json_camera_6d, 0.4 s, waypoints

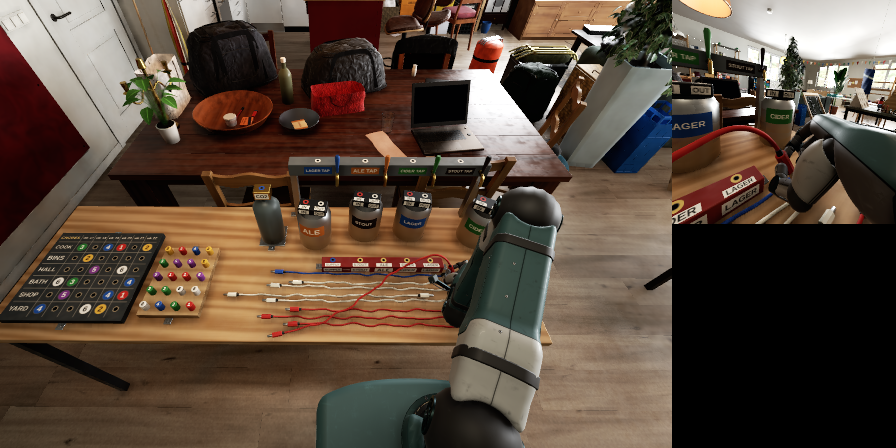R 373 149 982, -12 -2 99, 83 -54 10, 2, tips 18 35 106, 18 59 108, 6 44 63. Base. Camera 949, 0 -65 -76
{"arm": {"position": [0.373, 0.149, 0.982], "rotation": [-0.537, -0.839, -0.081, 0.834, -0.543, 0.096], "gripper": 0.002, "thumb": [0.018, 0.035, 0.106], "index": [0.018, 0.059, 0.108], "middle": [0.006, 0.044, 0.063]}, "base": [0.000, 0.000, 0.000]}

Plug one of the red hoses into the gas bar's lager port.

{"arm": {"position": [0.355, 0.116, 1.020], "rotation": [-0.314, -0.901, -0.300, 0.918, -0.369, 0.146], "gripper": 0.000, "thumb": [0.019, 0.046, 0.100], "index": [0.021, 0.047, 0.102], "middle": [0.006, 0.044, 0.063]}, "base": [0.000, 0.000, 0.000]}
